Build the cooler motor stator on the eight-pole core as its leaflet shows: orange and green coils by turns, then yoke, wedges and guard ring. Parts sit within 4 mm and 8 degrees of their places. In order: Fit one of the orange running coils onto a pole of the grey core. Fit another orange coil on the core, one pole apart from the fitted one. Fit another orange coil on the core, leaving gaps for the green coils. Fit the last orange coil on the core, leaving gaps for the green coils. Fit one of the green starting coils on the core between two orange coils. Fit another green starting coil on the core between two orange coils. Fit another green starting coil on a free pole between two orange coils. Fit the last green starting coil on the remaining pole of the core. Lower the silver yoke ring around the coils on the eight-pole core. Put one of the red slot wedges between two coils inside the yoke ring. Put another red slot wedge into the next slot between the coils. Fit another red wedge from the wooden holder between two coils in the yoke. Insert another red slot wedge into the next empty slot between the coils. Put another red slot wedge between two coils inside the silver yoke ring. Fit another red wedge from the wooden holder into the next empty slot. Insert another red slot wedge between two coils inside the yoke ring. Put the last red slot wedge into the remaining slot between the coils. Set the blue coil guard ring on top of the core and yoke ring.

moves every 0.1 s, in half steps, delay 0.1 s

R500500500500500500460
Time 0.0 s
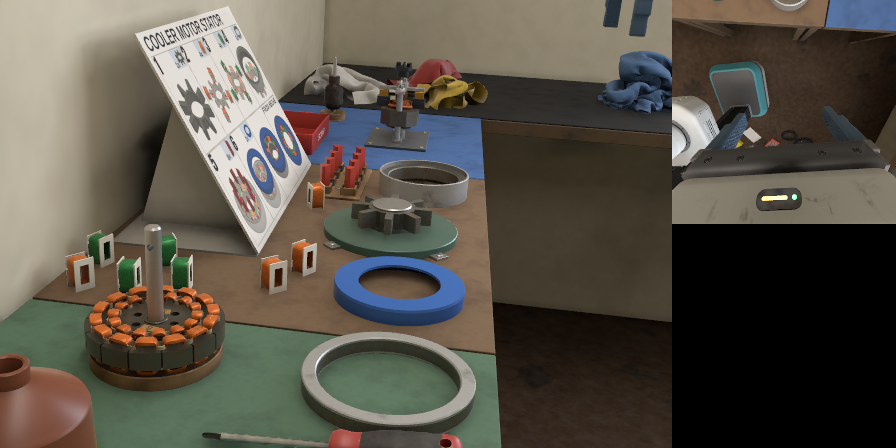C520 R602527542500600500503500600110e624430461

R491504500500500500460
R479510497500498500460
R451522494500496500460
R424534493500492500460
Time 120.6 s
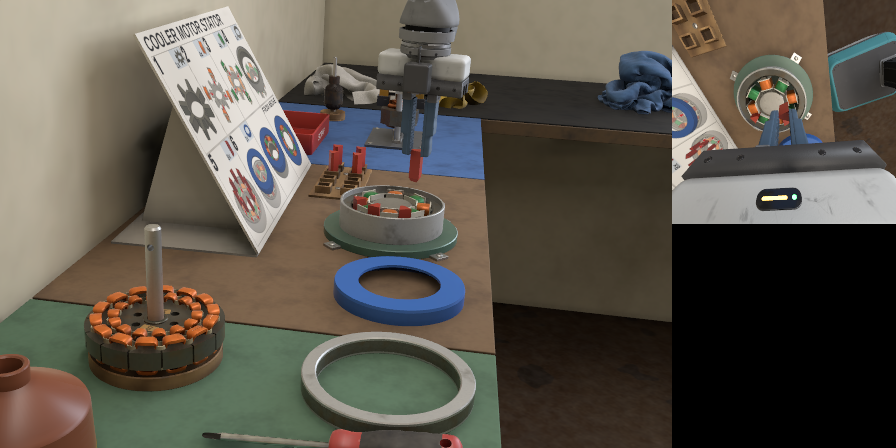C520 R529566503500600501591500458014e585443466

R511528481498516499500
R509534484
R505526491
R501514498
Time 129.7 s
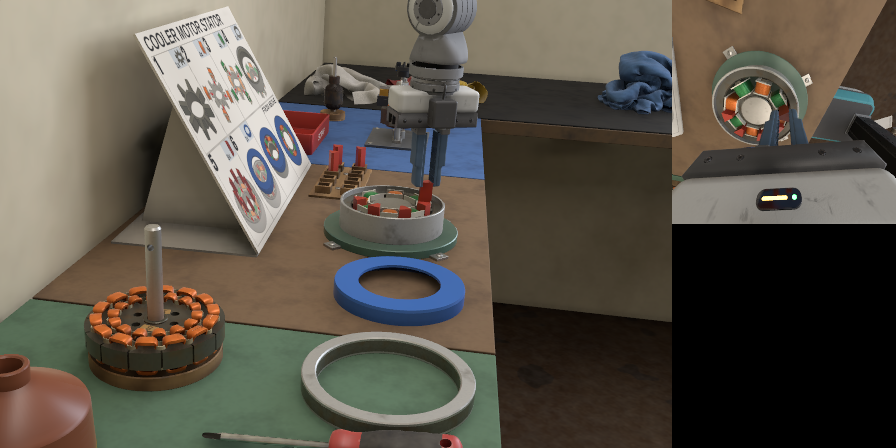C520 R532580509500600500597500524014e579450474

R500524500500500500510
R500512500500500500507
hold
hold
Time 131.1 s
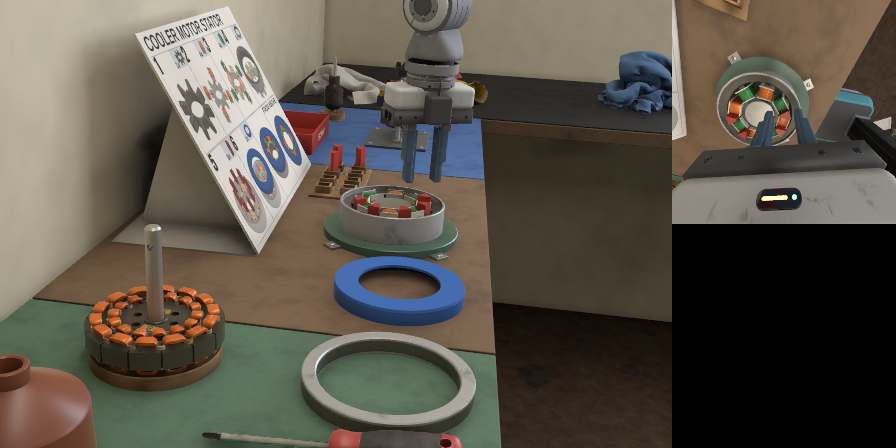C520 R530576512500600500596500528029e580449474

R463502573500452500500
R450504596500444500500
R442506610500438500500
R441506613500436500500
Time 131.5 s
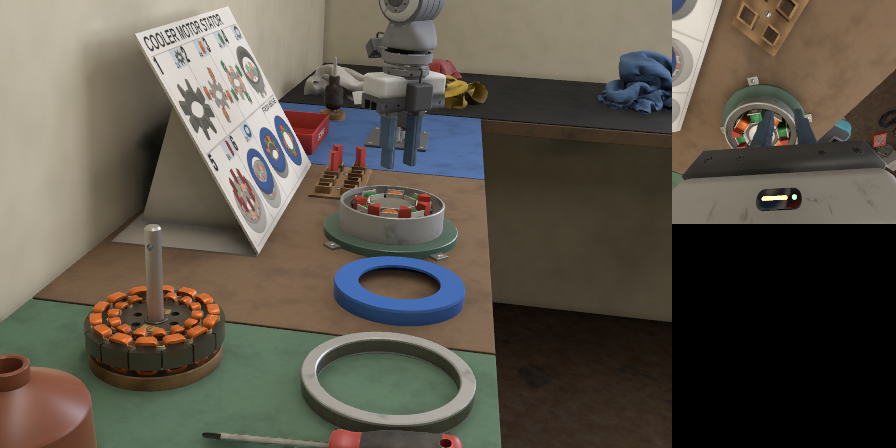C520 R521576530500600500579500561029e575459484

R443506613502436501500
R443506613502436501500
R443506613502436501500
R445506609500438500500
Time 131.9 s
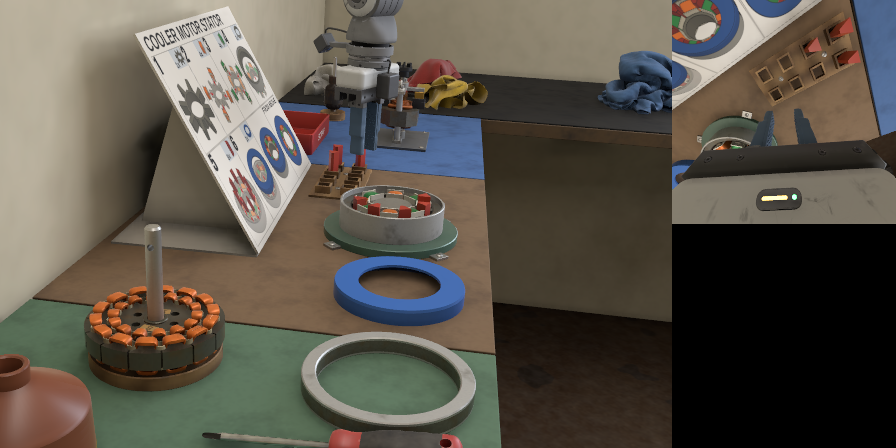C520 R509578552500600500545500589029e568476496

R454504589502448501500
R467506564502460501500
R478514540502476501500
R488528526502488501500
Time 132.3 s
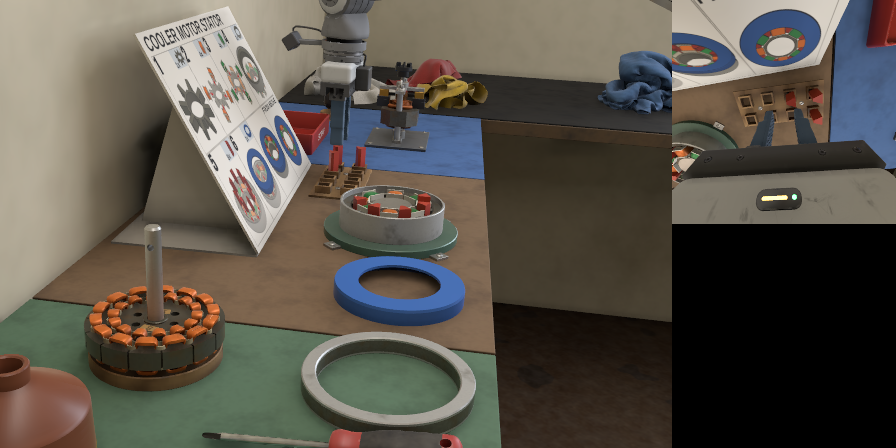C520 R502579567500600500518500598029e564494504

R493532512
R498526504
R497514501
R498508499
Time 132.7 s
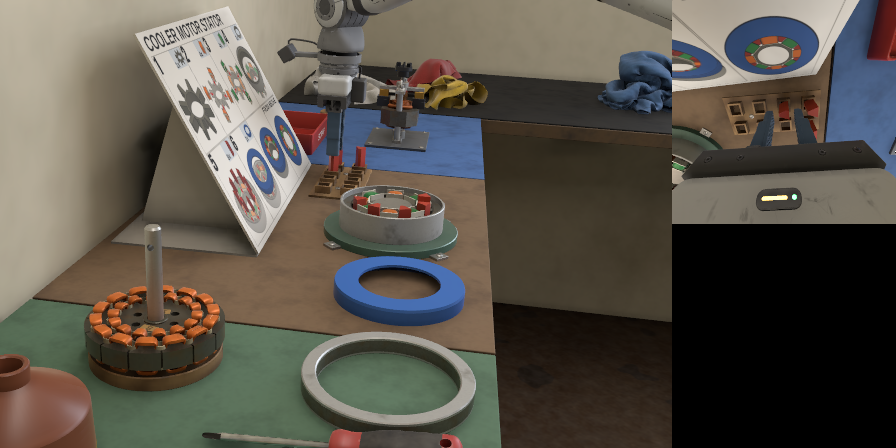C520 R501585568500600500516500599029e563499505

hold
hold
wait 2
R502498501500500500479
hold
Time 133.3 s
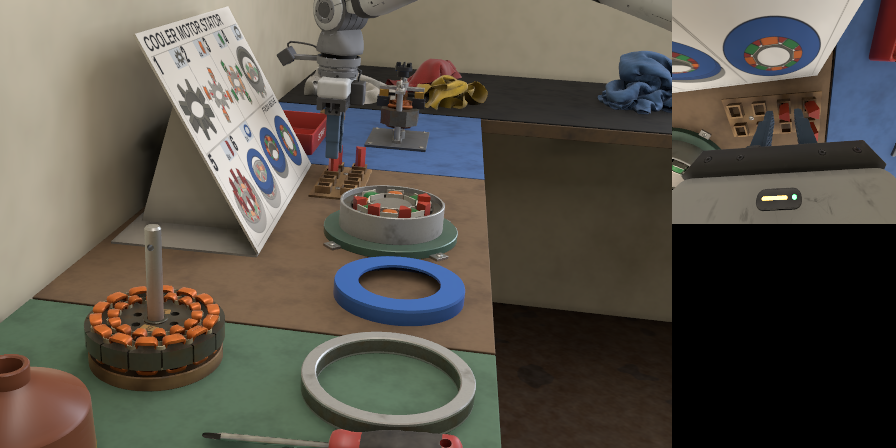C520 R501585568500600500516500599029e563498505

hold
hold
hold
hold
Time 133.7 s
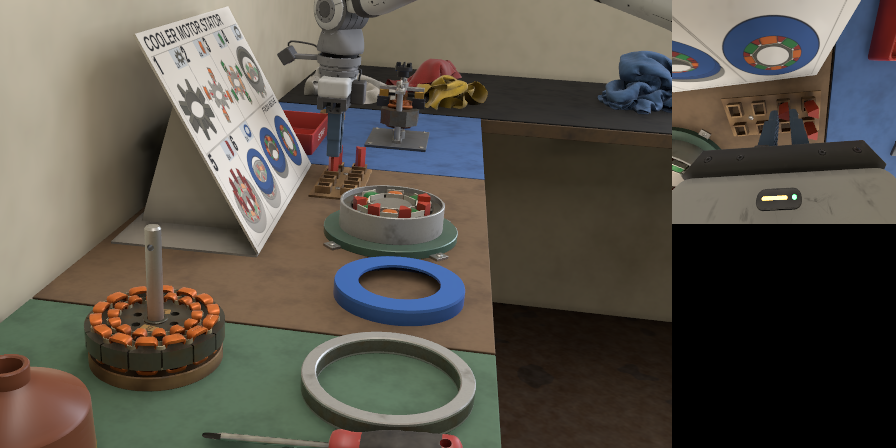C520 R501585568500600500516500599014e563498505

R500494500
R500482500
R500460500
R500436500
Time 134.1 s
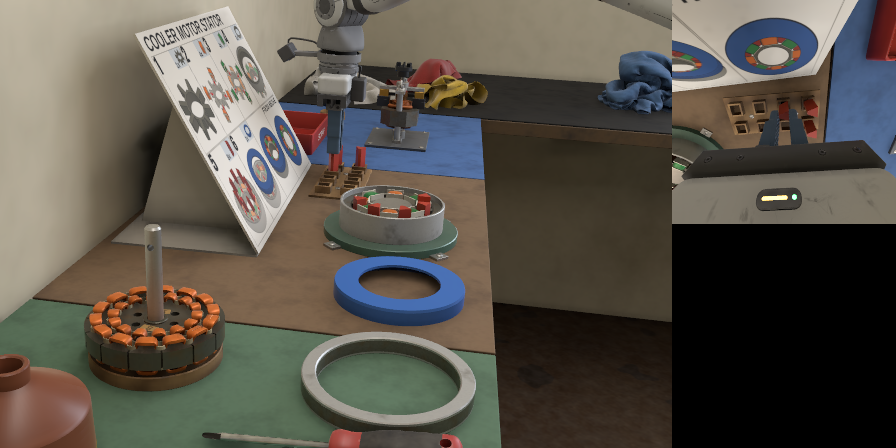C520 R501581568500600500516500599014e564497505

R504426493
R508434481500502500500
R519456460498508499500
R531476435498514499500
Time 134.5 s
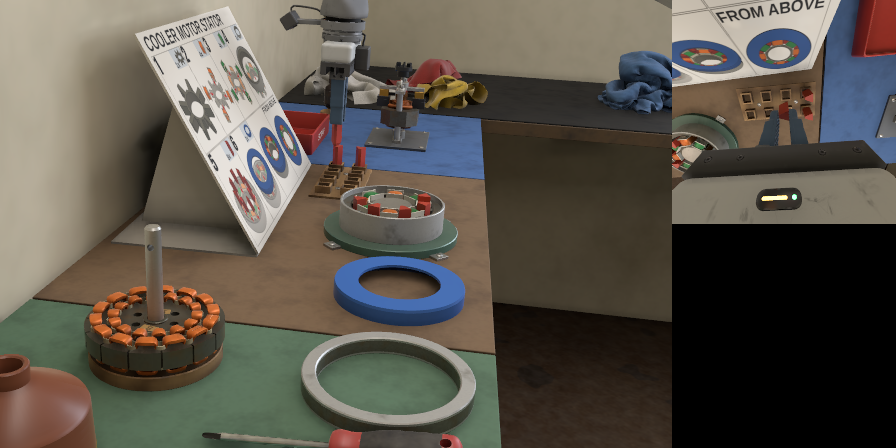C520 R502569565500600500518500598014e566486501

R541488416500518500500
R548492403500520500500
R552494401498522499500
R551496398498522499500
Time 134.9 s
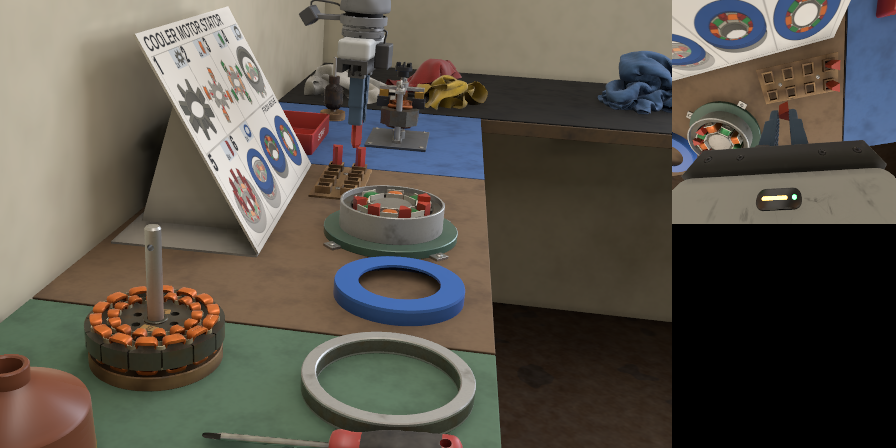C520 R511567547500600500531500595014e572466490

R551496398498520499500
R551496398498520499500
R548498403498520499500
R544500410498522499500
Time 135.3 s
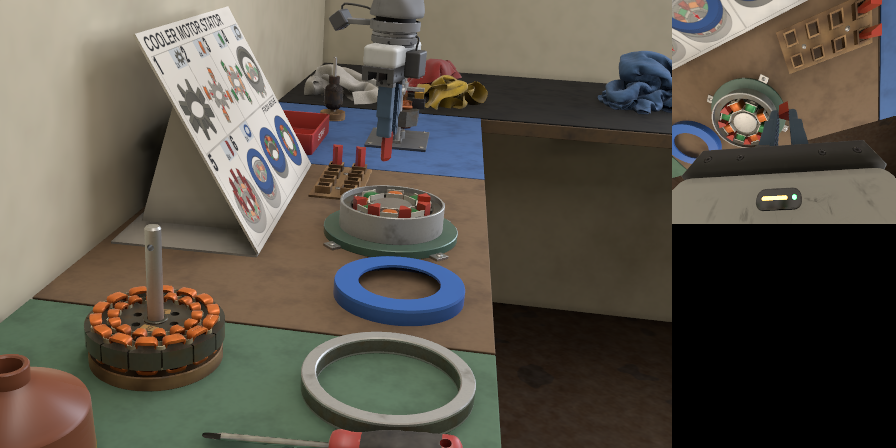C520 R522567526500600500545500589014e579453479

R535510428498516499500
R523526453500508500500
R512534477
R504526493
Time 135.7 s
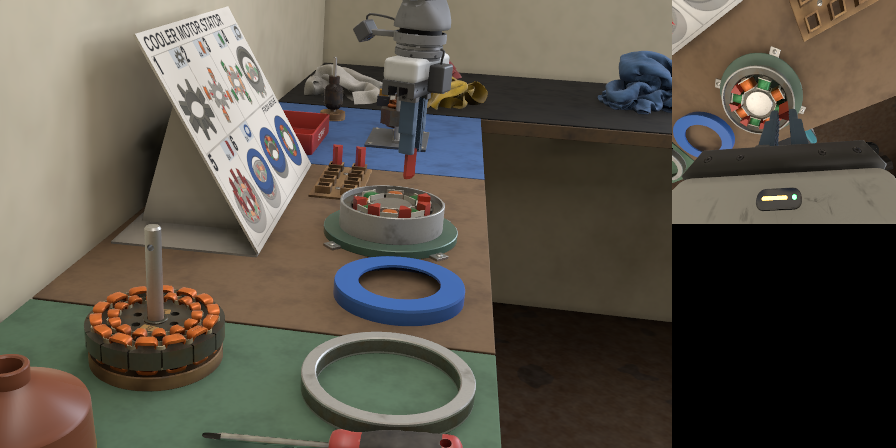C520 R527571516500600500551500586014e581449474

R501514498
hold
hold
hold
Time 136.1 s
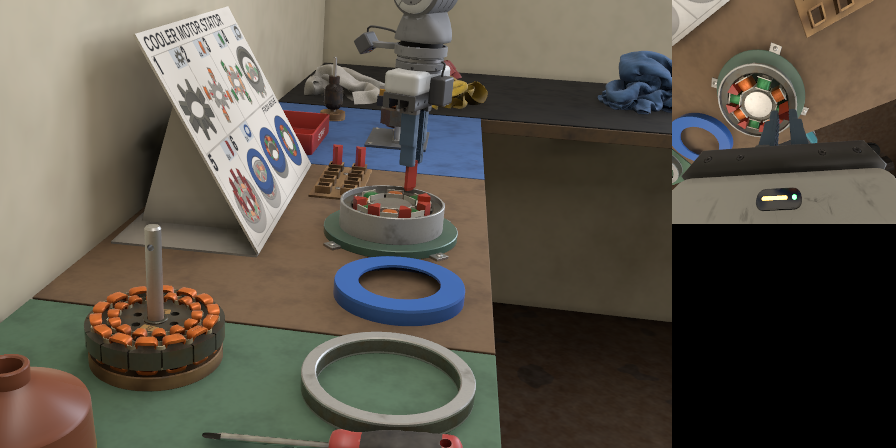C520 R527572515500600500551500586014e580450475

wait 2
R499506502
R499512502
R500522500
R500526500
R499534497
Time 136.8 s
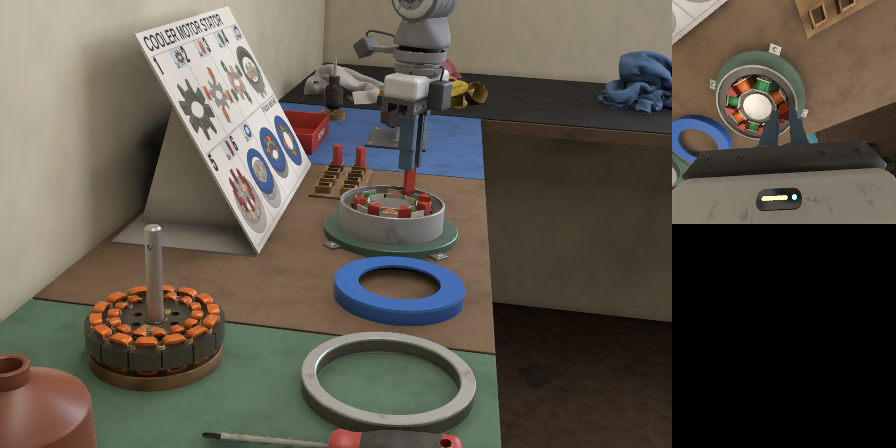C520 R527575516500600500551500586014e579451476

R499536497
R499530497
R500520500500500500510
R500510500500502500507
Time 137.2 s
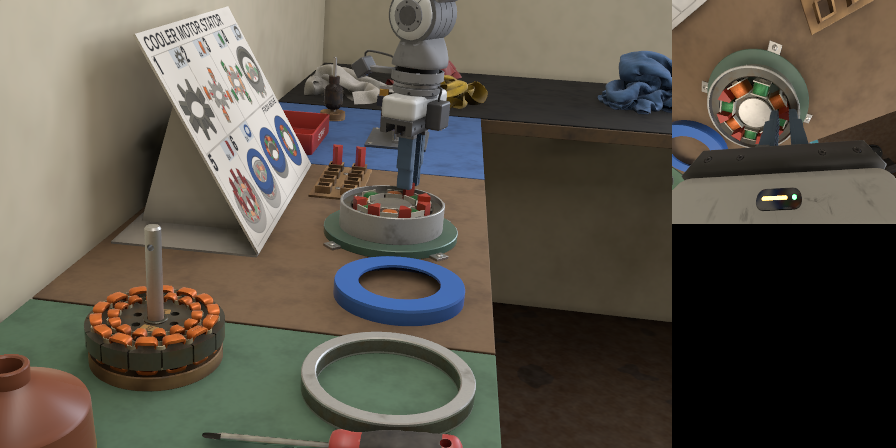C520 R527582515500600500551500586014e576454478

hold
hold
hold
hold
R500492500
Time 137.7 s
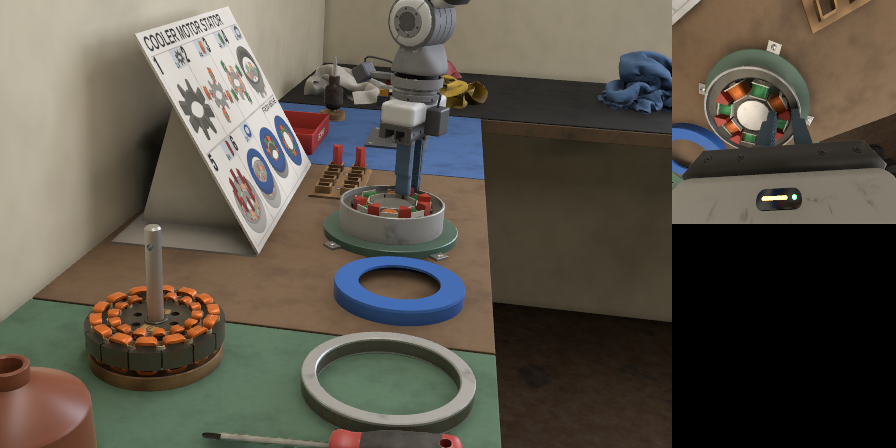C520 R527583515500600500552500585021e576455478

R499482502500498500508
R498466512
R493460530500496500500
R487472561500490500500
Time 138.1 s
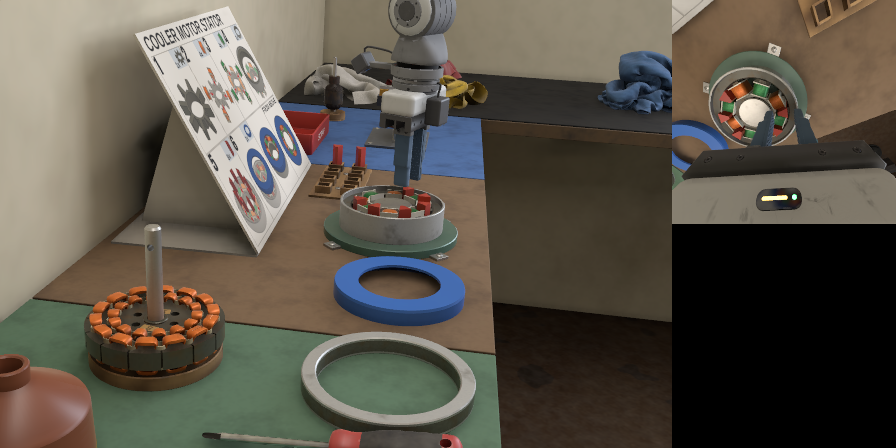C520 R526577518500600500551500586029e578453478

R481492590500484500500
R476506607500480500500
R474506615500480500500
R473506617500480500500
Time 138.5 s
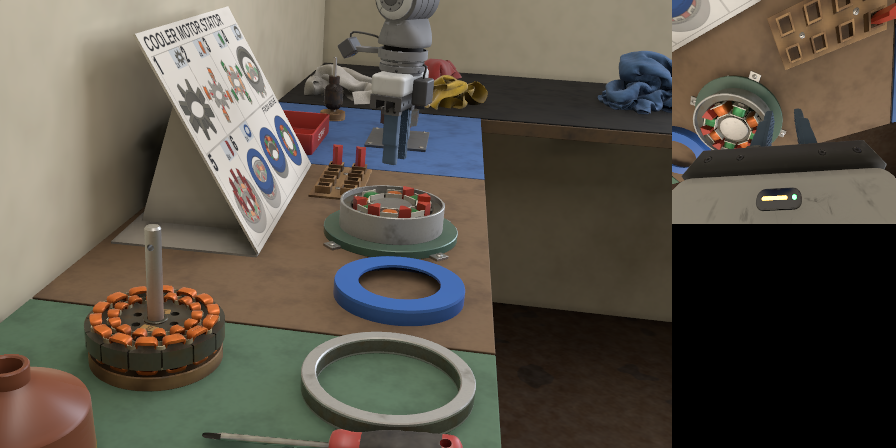C520 R521577537500600500540500592029e575461488

R474506618500480500500
R473506617502478501500
R474504615502480501500
R474504611502480501500
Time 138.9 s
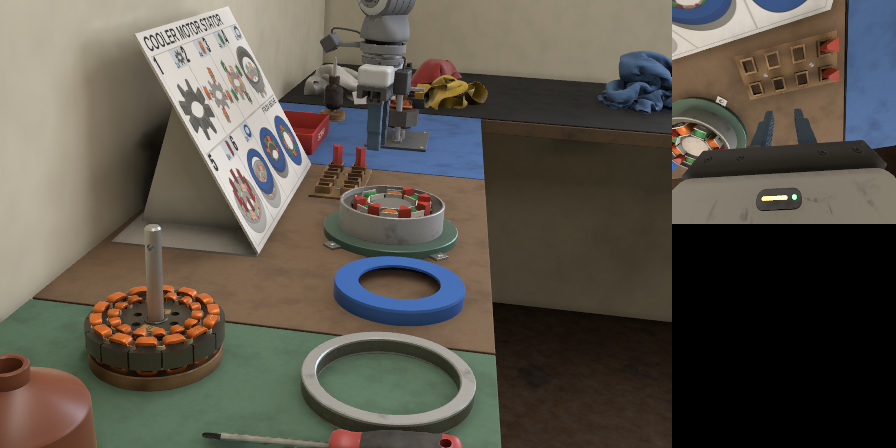C520 R516578561500600499526500597029e572477500

R478508599502482501500
R484520571502488501500
R490530543502494501500
R495532518
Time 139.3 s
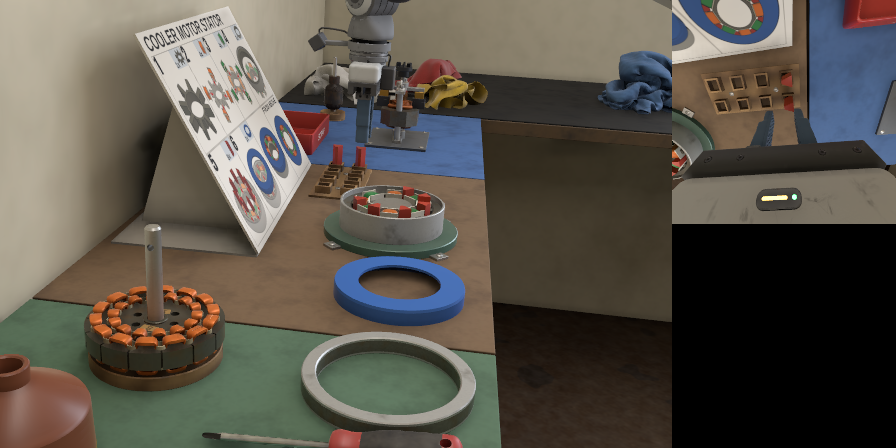C520 R512581576500600499517501599029e569494509

R499526506
R500514500
R500504500500500500500
hold
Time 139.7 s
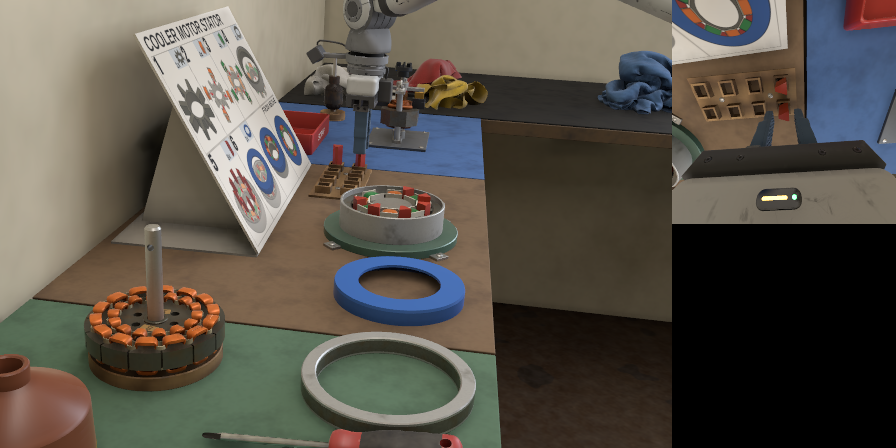C520 R512585577500600500517500599029e569497510

hold
hold
R500500500500500500479
hold
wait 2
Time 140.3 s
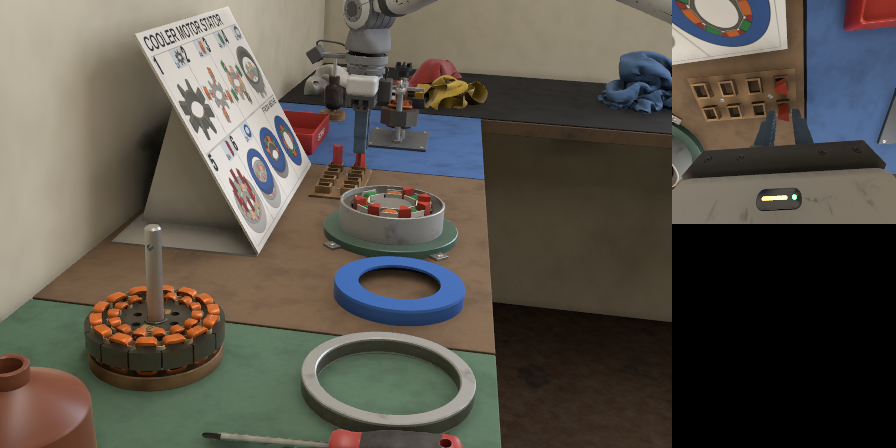C520 R512585577500600500517500599015e569497510

hold
hold
R500492500
R500480500
R500458500
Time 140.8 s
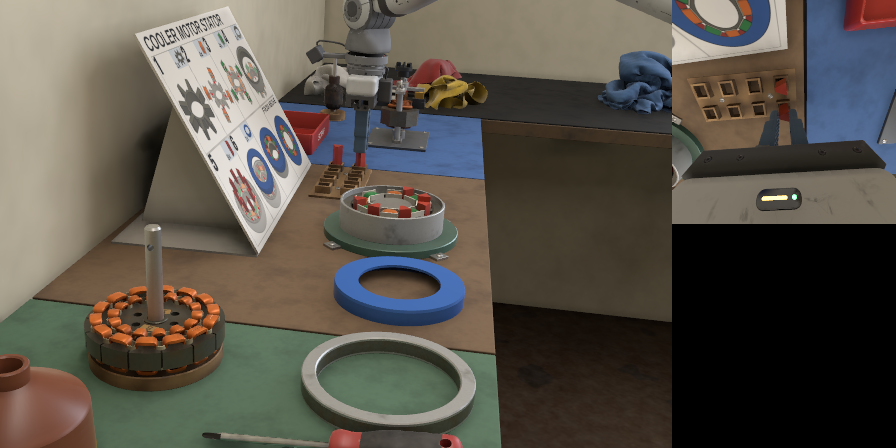C520 R512584577500600500517500599014e569496510

R501436498
R502426492
R503436479500498500500
R503456456500492500500
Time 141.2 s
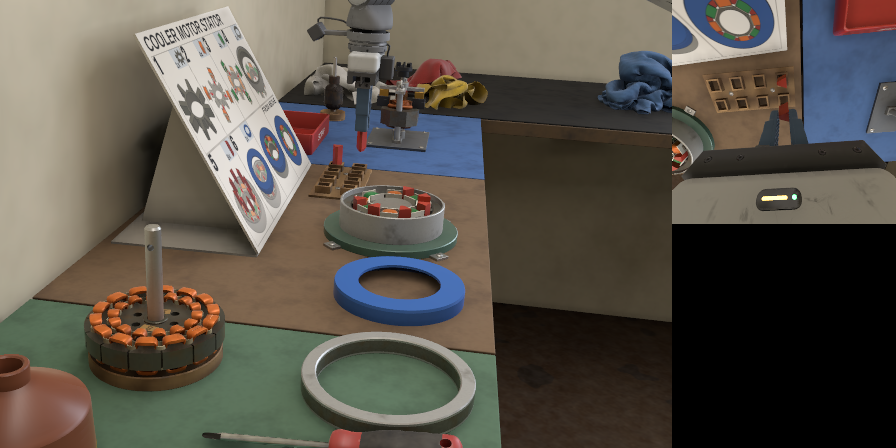C520 R512572576500600500517500599014e571488507

R506476426500484500500
R508488402500480500500
R510494389498478499500
R509496387498478499500
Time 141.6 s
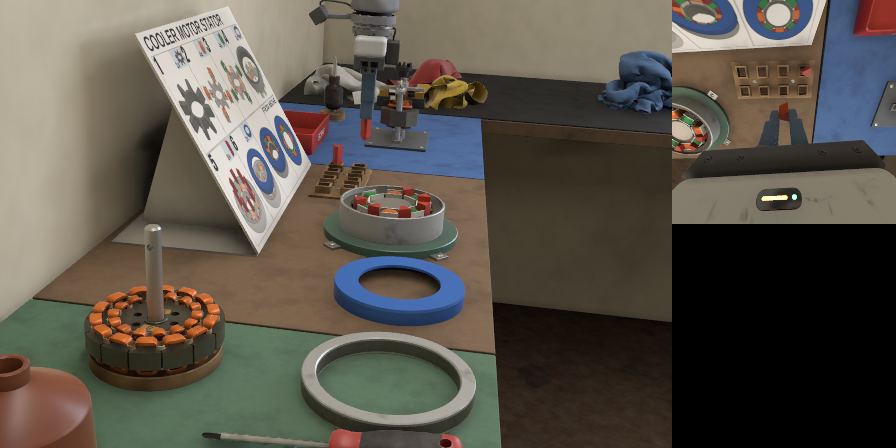C520 R514568561500600500506500600014e573471497

R510496385498478499500
R510494385500476500500
R512494386500478500500
R512496390498478499500
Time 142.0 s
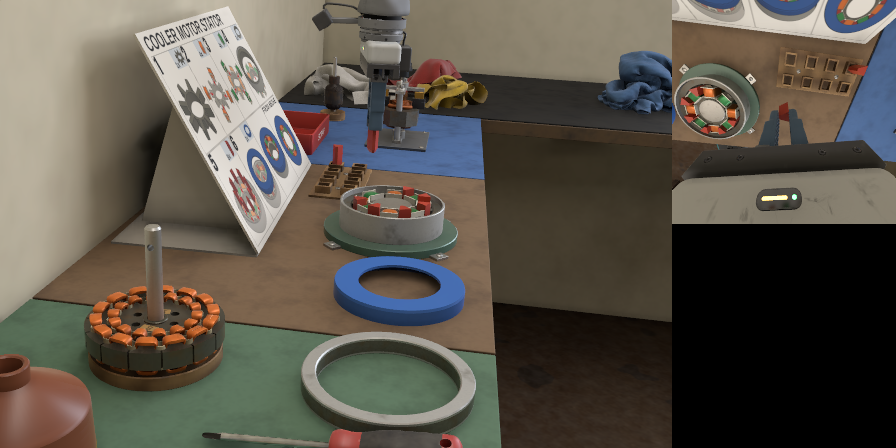C520 R516567538500600500490500599014e576458484

R509498396498478499500
R506510417498482499500
R505526446500490500500
R503534474
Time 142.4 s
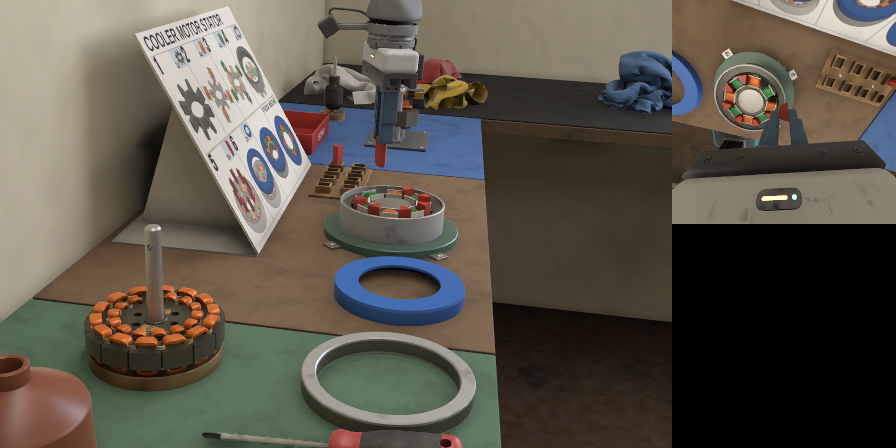C520 R518568519500600500477500597014e577452476

R500526491
R501514498
hold
hold
